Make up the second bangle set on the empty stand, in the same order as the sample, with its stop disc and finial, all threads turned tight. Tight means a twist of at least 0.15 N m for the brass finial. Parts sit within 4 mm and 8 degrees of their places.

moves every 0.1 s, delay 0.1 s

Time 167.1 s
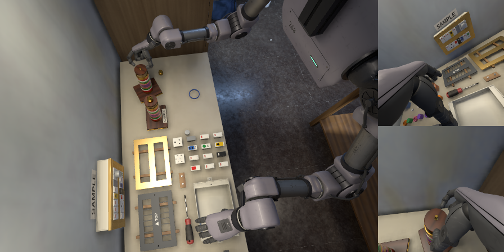C569 R442714409490588453406507534034t515513613i524580613m505545563r488542556l472540551e552677434 L520702244500600500595500530096t515512623i526395624m505394625r484394622l460398603e619674272

R506496523t500494508i500504508r500498506l501498506
R506496521t501497505i500504506m500500506r500499506l500499505
R504497515m500500506r500499505l500499503
R502499508t500499501
Rl500500501
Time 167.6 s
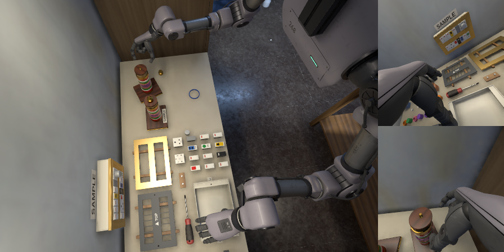C569 R444712419490588453406507534043t515507622i524587623m505544572r489540565l473538558e554673446 L520702244500600500595500530096t515512623i526395624m505394625r484394622l460398603e619674272

R500500500
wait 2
Rt500498500i500503501m500499505
Rt500493501i501506502m500504523
Rt500489502i501511502m500528544
Rt500486501i501515500m500554543
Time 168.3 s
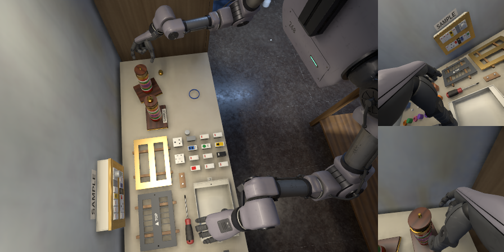C569 R444712419490588453406507534053t515501623i525592625m505545590r489540566l473538559e554673447 L520702244500600500595500530096t515512623i526395624m505394625r484394622l460398603e619674272

Rm500551525
Rt501494499m500535506
Rm500515500
hold
R500501501t500501500i499495501m500498499
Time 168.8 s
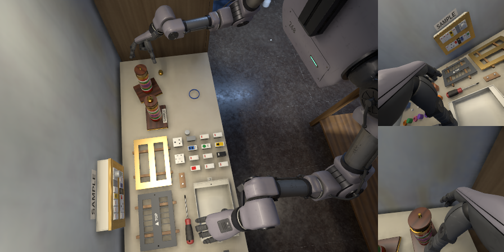C569 R444712419490588453406507534096t515488623i526606624m505605626r489540566l473538559e554673447 L520702244500600500595500530096t515512623i526395624m505394625r484394622l460398603e619674272

R503509503503500499500t500505501i499491501m500493499
R507518507507501498500t500508501i499489501m500490500
R512530511512501497500t500510501i499490500m500490500
R515538515515500496500t499510500i499490500m500490500
R517543516517500495500t499510500i499490500m500490500
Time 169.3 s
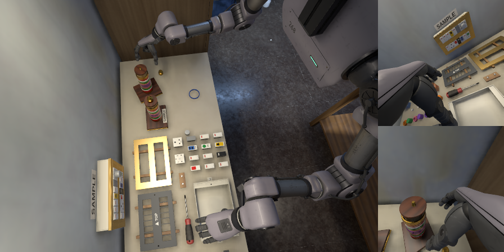C569 R448721424492593465407505536079t516498624i525591625m505593625r489540566l473538559e556675444 L520702244500600500595500530096t515512623i526395624m505394625r484394622l460398603e619674272

R518544517517501495500t500510500i499490500m500489500
R518545516517501496500t500511500i500495500m500490500
R516543516517501496500t500505500i500495500m500495500
R512538512513501497500t500504500m500497500
R507529507508500498500t500504500
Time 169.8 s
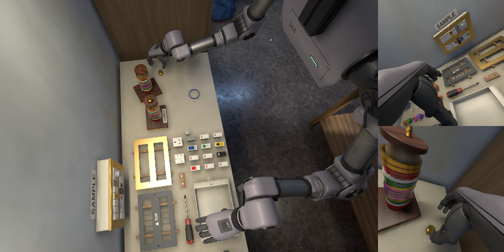C569 R457745434499600495407501538053t515511624i523580625m505580625r489540566l473538559e560679434 L521702244500600500595500530096t515512623i526395624m505394625r484394622l460398603e619674272

R504521503504500499500t500509500i500496500m500496500
R501512501t500501500i500499500m500499500
R500506500t500502500i500499500m500499500
Rt500498500i500502500m500501500
Rm500501500
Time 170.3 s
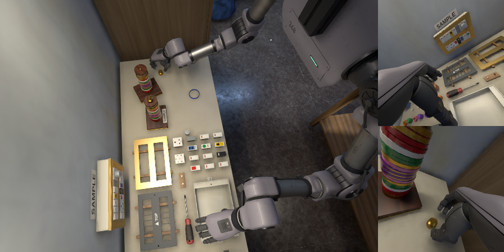C569 R458753435500600500407500538046t515516624i523577626m505577625r489540566l473538559e558680430 L520702244500600500595500530096t515512623i526395624m505394625r484394622l460398603e619674272

Ri500501500
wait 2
R500509500t500504500i500496500m500497500
R499518500t500507500i499493500m500493500
R499522499t500510500i499490500m500491500
R500519499t500511500i499490500m500490500
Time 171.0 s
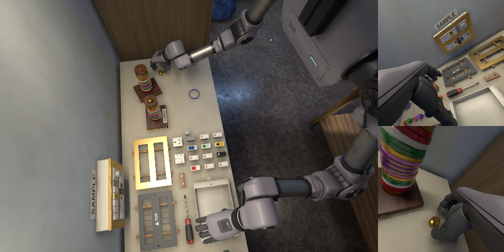C569 R458758435500600500407500538038t515520624i523573626m505573625r489540566l473538559e557680428 L520702244500600500595500530096t515512623i526395624m505394625r484394622l460398603e619674272

R500511500t500511500i499489500m500489500
Rt500504500i499494500m500495500
Rt500500499i500498500m500501500
Rt501506498i500497499m500499499
Rt501512497i500495498m500496498r500500497l500500498
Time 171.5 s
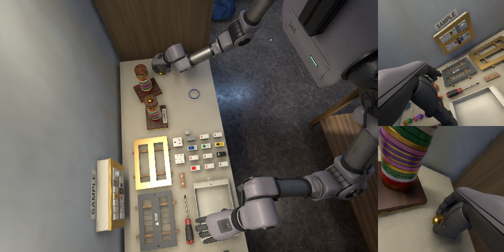C569 R458762435500600500407500538022t515527624i522564626m505565625r489540566l473538559e554679427 L520702244500600500595500530096t515512623i526395624m505394625r484394622l460398603e619674272

Rt502516496i499493498m500494498
Rt502514496i499493498r500500497l500500497
R500498500i499491497m500494498r500500497
R500490499l500500498
R500480499t501513497r500500497l500500498
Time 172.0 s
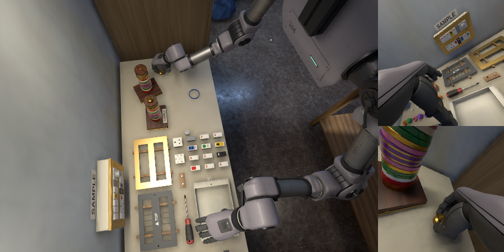C569 R458761435500600500407500538019t515530624i522564626m505564625r489540561l473538556e555680427 L520702244500600500595500530096t515512623i526395624m505394625r484394622l460398603e619674272

R498467497
R495456494t501514496r500501497l500501498
R493450491
R492450489i499492498r500501498l500501498
R491449487
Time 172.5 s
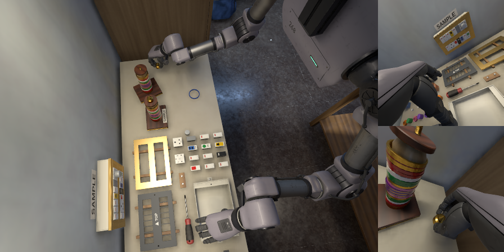C569 R456740432500600500407500538019t515530624i522564625m505564625r488541557l473539553e559680430 L520702244500600500595500530096t515512623i526395624m505394625r484394622l460398603e619674272

R490450486
R489450485m500494498r500501499l500501499
R488451483
R485454478
R483461475
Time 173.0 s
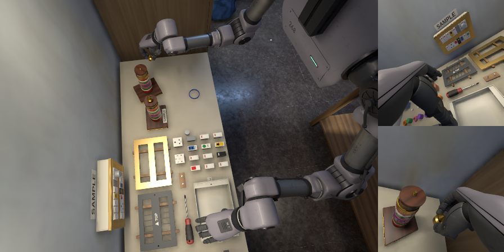C569 R451714423500600500407500538019t515530624i522564626m505564625r488542556l472540551e555679428 L520702244500600500595500530096t515512623i526395624m505394625r484394622l460398603e619674272

R483475475
R485488477
R489498483
R493502490
R497502496
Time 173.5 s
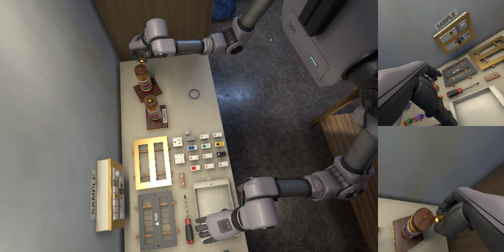C569 R444705412500600500407500538019t515530624i522564626m505564625r488542556l472540551e545678415 L520702244500600500595500530096t515512623i526395624m505394625r484394622l460398603e619674272

hold
R500500500
hold
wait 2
R497500494
R494501487499500501500
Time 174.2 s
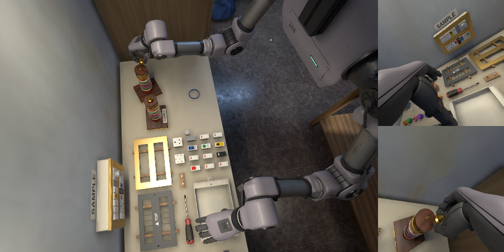C569 R443705411500600500407500538019t515530624i522564626m505564625r488542556l472540551e544678413 L520702244500600500595500530096t515512623i526395624m505394625r484394622l460398603e619674272

R494503486498500501500
R496506490
R498507495
R499506498500500501500
R500506500t502513496r500501500
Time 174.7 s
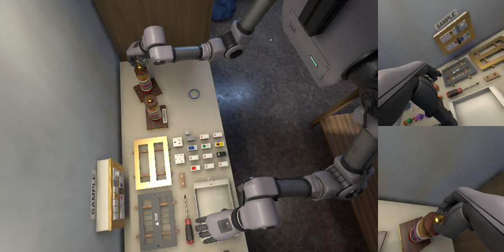C569 R441708406499600498407500538019t515530624i522564626m505564625r488542556l472540551e543678409 L520702244500600500595500530096t515512623i526395624m505394625r484394622l460398603e619674272

R501506501
R500504500
hold
hold
R500500500501506499500
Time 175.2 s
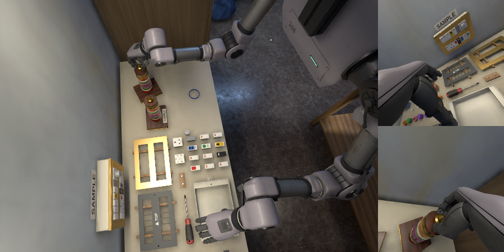C569 R441710406498600498407499538019t515529624i522564626m505563625r488543556l472540551e544678409 L520702244500600500595500530096t515512623i526395624m505394625r484394622l460398603e619674272

R500499500502514498500
R500499500501525498500
R500500500500534499500
R500500500500542499500
R500500500500548499500
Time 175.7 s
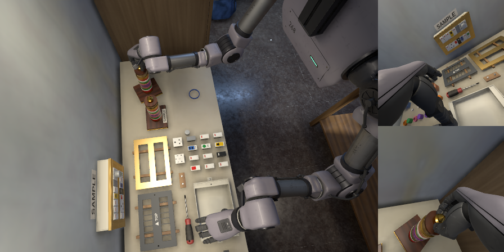C569 R441710406500600500431500572019t515530624i522564626m505563625r488543556l472540551e539676401 L520702244500600500595500530096t515512623i526395624m505394625r484394622l460398603e619674272

R500500500500550499500
R500500500500550500500
R500500501500551500500
R500500501500550499500
R501499501500545499500
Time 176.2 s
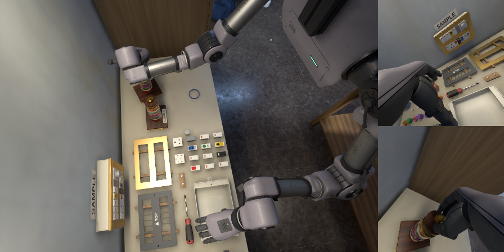C569 R441710406499600500516500599019t515529624i522564626m505563625r488543556l472540551e520663393 L520702244500600500595500530096t515512623i526395624m505394625r484394622l460398603e619674272

R501499501500540499500
R501499501500530500500
R501499500500519500500
R501499500500509500500
hold
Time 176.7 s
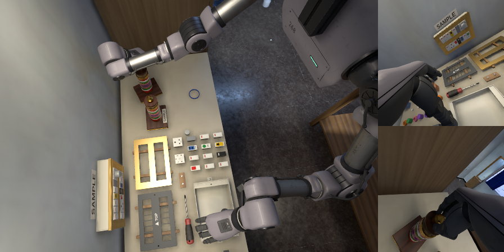C569 R441710406500600501566500575019t515529624i522563626m505563625r488543556l472540551e504647392 L520702244500600500595500530096t515512623i526395624m505394625r484394622l460398603e620674272

hold
R500500500t501510497i500494498m500496498
R500500500499497500500t500504499i500498499m500499499
R500500500499489500500t499500500i500501500m500501500
R500500499500478500500t500499500
R500500499500464500500i500501500m500501500
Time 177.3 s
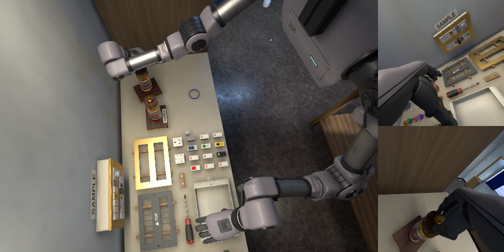C569 R441710406500600500562500578021t515527624i522564625m505563625r488543556l472540551e505648392 L520702244500600500595500530096t515512623i526395624m505394625r484394622l460398603e619674272

R500501499500451500500i500501500m500501500
R500501500500444501500t500498500i500503500m500503500
R500500500500441501500t500495500i501506500m500506500r500499503l500499502
R501500500500441501500t500496500r500498506l500499504
R501500500500441501500t500498500i500503500r500497507l500499504
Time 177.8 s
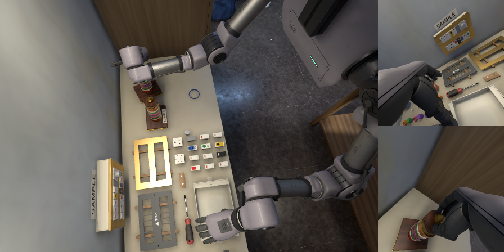C569 R441710406501600499491501600026t515526624i522567626m505566625r488543556l472540551e526668394 L520702244500600500595500530096t515512623i526395624m505394625r484394622l460398603e619674272

R501500500500442501500r500498506l500499505
R500500500500441501500r500499504l500499504
R500500500500442501500l500499503
R500499500500441501500
R500499500499440501500r500500501l500500501
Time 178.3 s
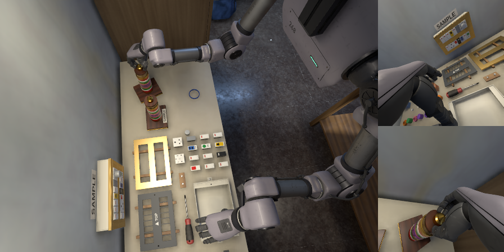C569 R442710406501600500408501540033t515523624i523571626m505571625r489540565l473538558e543678410 L520702244500600500595500530096t515512623i526395624m505394625r484394622l460398603e619674272

R500499501498441501500
R500499501499441500500
R500499501499441500500
R500499500498441500500
R500499501498442499500
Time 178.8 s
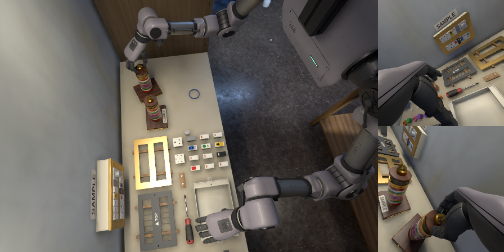C569 R442710406500600502430501429033t515523624i523571626m505571625r489540566l473538559e536672434 L520702244500600500595500530096t515512623i526395624m505394625r484394622l460398603e620674272

R499498501499442499500
R499498500499446500500
R500498499498457500500
R500499499499471499500
R501499500500485499500
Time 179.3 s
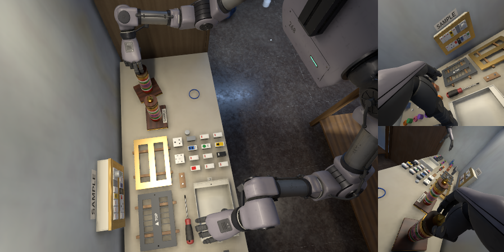C569 R442710406499600500520500402033t515523624i523571626m505571625r489540566l473538559e514659428 L520702244500600500595500530096t515512623i526395624m505394625r484394622l460398603e619674272

hold
hold
hold
R499500500t500501500i500497500m500499500
R499501501500501500500t500505500i499494500m500495500
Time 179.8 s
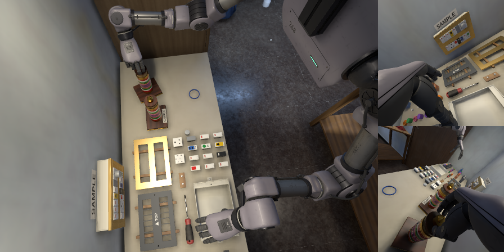C569 R442709406500600500533500406033t515523624i523571626m505571625r489540566l473538559e510656425 L520702244500600500595500530096t515512623i526395624m505394625r484394622l460398603e619674272

Rt500508500m500492500
R500500500500502500500i499494499m500496500
R500500500500503500500i499494500m500496500
R500500500500504500500i500498499m500499499
R500500500500509500500t501508498i500497499m500496499r500500498l500500498
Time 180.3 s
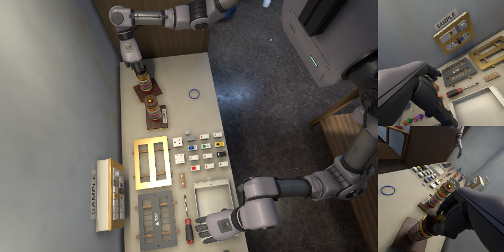C569 R442710406500600500530500405021t515528625i522564625m505565625r489540566l473538559e510656426 L520702244500600500595500530096t515512623i526395624m505394625r484394622l460398603e619674272

R500500500500516500500t501510497i500497498m500496498r500500497
R500500500500526500500i500496499r500500497l500500497
R500500499500537500500t501510497i500495499m500494498r500500497
R500500499500546500500r500500497l500500498
R500500500500552500500t501511497i500494498r500500497l500500498
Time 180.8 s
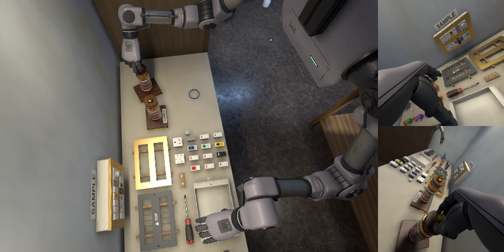C569 R442710406500600500491500400019t515529624i522563625m505565625r489540563l473538556e521663433 L520702244500600500595500530096t515512623i526395624m505394625r484394622l460398603e619674272

R500500500500555500500t501513497m500493498r500500497l500500498
R499500500500556500500t502514496i499493498r500501497l500501498
R499500500500556501500l500501498
R499500500501556501500r500501498l500501498
R499500500501556500500r500501498l500501498
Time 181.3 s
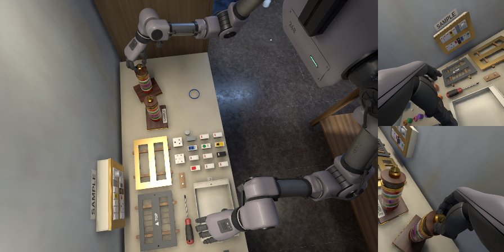C569 R442710406501600499411500454019t515530624i522563625m505564625r488541558l473539553e541675430 L521702244500600500595500530096t515512623i526395624m505394625r484394622l460398603e619674272

R499500500501557499500
R500500501502555499500
R500500500502556499500t501513496r500501500l500501499
R500500500502556499500
R500500501501557499500
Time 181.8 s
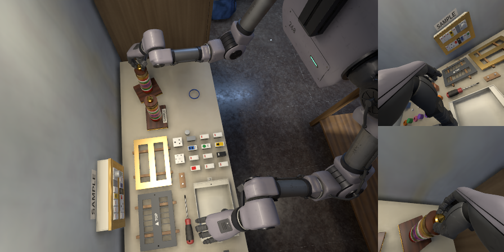C569 R441710406500600499414501551019t516530624i522563625m505564625r488542556l472540551e542677405 L520702244500600500595500530096t515512623i526395624m505394625r484394622l460398603e619674272

R500500501501555499500
R500500501501555499500
R500500500500556500500
R501500500500554500500
R501500500500549499500
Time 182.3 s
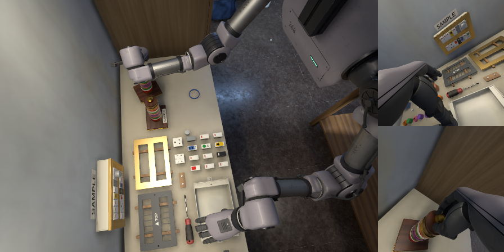C569 R441710406499600500501500600019t516529624i522563625m505563625r488543556l472540551e522665393 L520702244500600500595500530096t515512623i526395624m505394625r484394622l460398603e619674272

R501500500500544499500
R501499500500533500500t500514496
R501499500500521500500
R501500500499510500500t499512497i500495499m500494498
R501500500499504500500t499513497i500494499
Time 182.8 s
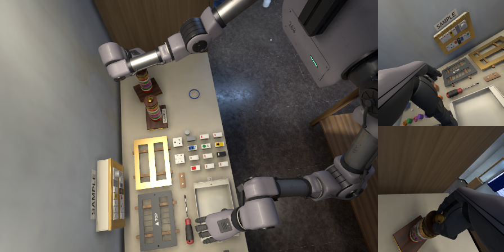C569 R441710406500600501565500576019t516529624i522563625m505563625r488543556l472540551e504647392 L520702244500600500595500530096t515512623i526395624m505394625r484394622l460398603e620674272

Rt500514496
R500500500
R500500500500499500500
hold
hold
